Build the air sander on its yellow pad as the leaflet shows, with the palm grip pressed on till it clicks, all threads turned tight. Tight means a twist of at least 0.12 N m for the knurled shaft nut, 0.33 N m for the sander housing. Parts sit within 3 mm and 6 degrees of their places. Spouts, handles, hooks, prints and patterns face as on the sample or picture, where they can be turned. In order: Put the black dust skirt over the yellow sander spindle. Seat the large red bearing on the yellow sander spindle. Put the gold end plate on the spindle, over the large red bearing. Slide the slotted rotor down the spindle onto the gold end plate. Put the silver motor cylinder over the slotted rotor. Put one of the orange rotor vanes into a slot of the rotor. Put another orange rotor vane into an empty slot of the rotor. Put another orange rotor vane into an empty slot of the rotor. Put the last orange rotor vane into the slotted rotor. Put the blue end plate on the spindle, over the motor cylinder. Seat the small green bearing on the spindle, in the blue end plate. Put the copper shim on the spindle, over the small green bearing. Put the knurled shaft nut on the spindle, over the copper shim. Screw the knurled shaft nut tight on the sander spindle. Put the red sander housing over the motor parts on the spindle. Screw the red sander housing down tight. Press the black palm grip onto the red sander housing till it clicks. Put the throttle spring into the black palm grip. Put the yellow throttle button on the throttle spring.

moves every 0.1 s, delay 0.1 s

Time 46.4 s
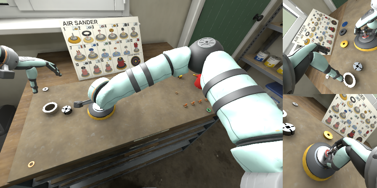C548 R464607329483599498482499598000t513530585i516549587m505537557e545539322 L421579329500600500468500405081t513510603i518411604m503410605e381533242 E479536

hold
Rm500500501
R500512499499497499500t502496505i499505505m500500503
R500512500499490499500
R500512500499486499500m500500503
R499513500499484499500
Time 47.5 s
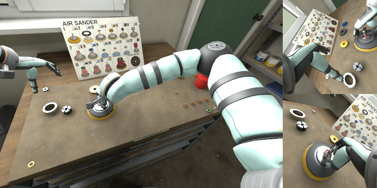C548 R464607329485599492447499585002t515528586i516550587m505536560e553541323 L421579329500600500468500405081t513510603i518411604m503410605e381534242 E479536

R499514499499484499500
R500514499500487499500
R500514499
hold
hold
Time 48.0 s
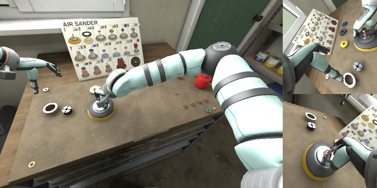C548 R464608329487599490429498570003t516528587i516550587m505536560e556541323 L421579329500600500468500405081t513510603i518411604m503410605e381534242 E479536

R500514498499506499500
R500514498499513499500
R500514498499516498500
R500514499499516498500
R501514499500516499500
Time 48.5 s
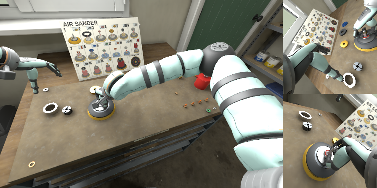C548 R464608329486599491441499581003t514528587i516550587m505536560e554542323 L421579329500600500468500405081t513510603i518411604m503410605e381534242 E479536

R501514499500517499500
R500514499499517499500
R500513499499517499500t502499503i499502504m500500499
R500513499499517499500t502500503i499501504m500500498
R500513499499515499500i499501503m500500497e481502498
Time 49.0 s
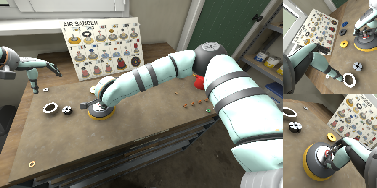C548 R464608329484599496468499595003t512528587i516551587m505536560e548541322 L421579329500600500468500405081t513510603i518411604m503410605e381534242 E479536

R500513499499510499500e486502499
Rt503499503i499502503e493506500
Rt503498503
hold
R500512500499500498500
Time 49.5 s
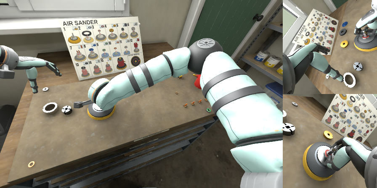C548 R464608329483598498482499598003t512528587i516551588m505536557e545540322 L421579329500600500468500405081t513510603i518411604m503410605e381533242 E479536

R500512500499494498500
R500513500499487499500
R499512500499484499500t502499503i499501503
R499512500499484499500
R499512500500484499500m500501499
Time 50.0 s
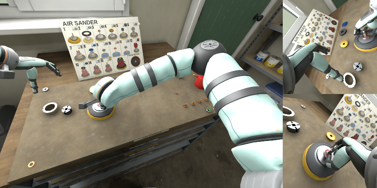C548 R464608329484599495466499594003t514528587i516551588m505536557e548541322 L421579329500600500468500405081t513510603i518411604m503410605e381533241 E479536

R499512500500484499500
R499512499499484499500
R499512499499483499500
R499512499499483499500
R500512499499485499500
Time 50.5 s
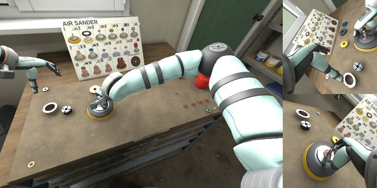C548 R464608329486599491440499580004t516528587i516551588m505537556e555542322 L421579329500600500468500405081t513510603i518411604m503410605e381533241 E479536

R500512499500490499500
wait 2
Rt499499503m500500501
hold
Li501500500m501500500
Li502500500
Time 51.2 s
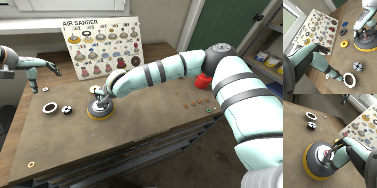C548 R464608329488599490429498570004t516528587i515551588m505537557e557542322 L421579329500600500468500405081t513510603i518411604m504410605e381533241 E479536

Lm502500500
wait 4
R500505499 Lt500498501i500505501m500503500
R500496499e498492499 Lt500492501i500508501m500508500
R500480499e500482498 Lt500490501m500510500
R501464499m500500501 L501498499t500496501i500505500m500505500
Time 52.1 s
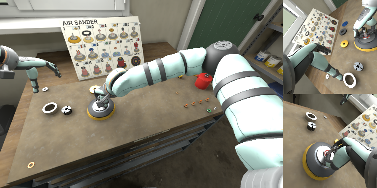C548 R464606328488599489428500570005t515527589i515552590m505537557e557540321 L422579329500600500468500405077t513507604i520418605m506416605e381533240 E479536

R504463499500497499500t499497501i499503501m500500503 L505499501t500498500m500504500
R506471503500494499500 L510501507501499500500t500499500m500502500
R512481510501488499500i500502501 L518506517500497500500
R518489517502484498500m500500502 L525510525500496500500t500499499
R519494519503482498500 L529513530500495500500t500492501i500505501m500505500
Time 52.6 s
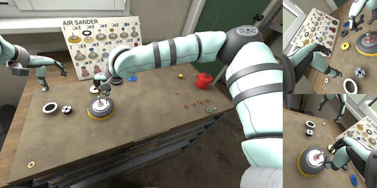C548 R468591331492599489420500560009t514524591i515555592m505537560e562530320 L427581334501600500470500405068t513501605i520421605m505421605e384534245 E479536

R518495517503481499500m500499502 L531516532500494500500t500499500i501500500m500501500
R517497515503482499500 L531519531501494501500i500499500m500499500
R517498514503482499500m500500501 L529522529501494501500
R516498514503481499500 L524526524501494500500
R516499514503481499500t500501500 L519528518501495500500
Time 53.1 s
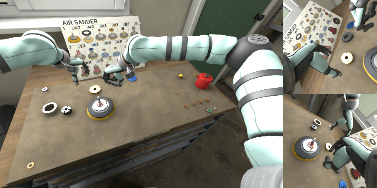C548 R478589341497600492404499529010t514524591i515555592m505536562e571534318 L443591351500600499481499402066t513500605i520422606m505422605e399539263 E479536

R516499515503481499500 L510523510
R517499515504482499500 L503515503
R518499516504482500500 L500507499
R518500517503482500500
R516500514502486500500 L500499498
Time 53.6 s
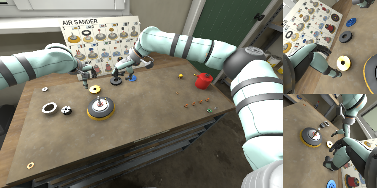C548 R488589350499600498400499493009t514525591i515555592m505537562e574542319 L447600355500600500484500401066t513500605i520421606m505422605e406545268 E479536

R512500510502491500500
R507500505502495499500
hold
hold
hold
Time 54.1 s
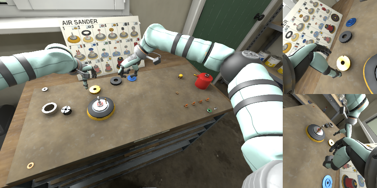C548 R492590354500600500402500481009t514525591i515555592m505537562e574545319 L447600355500600500484500401066t513500605i520421606m505422605e406545268 E479536

hold
hold
R499499499 L499499498
hold
R499498498 L499499498
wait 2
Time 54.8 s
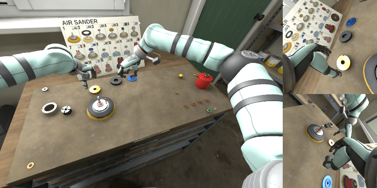C548 R492590354500600500402500481009t514525591i515555592m505537562e574545319 L446601355500600500484500401066t513500605i520421606m505422605e406545268 E479536

R500499499
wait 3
L505504497e505501503
L509511496
L508517497
L506520498
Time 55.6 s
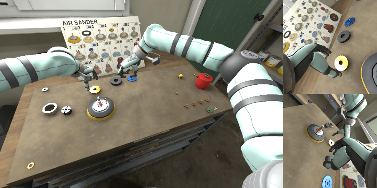C548 R492590355500600500402500481009t514525591i515555592m505537562e574545319 L448604355500600500484500401066t513500605i520421606m505422605e407546269 E479536

L503517498
L501513497
L500506498
hold
hold
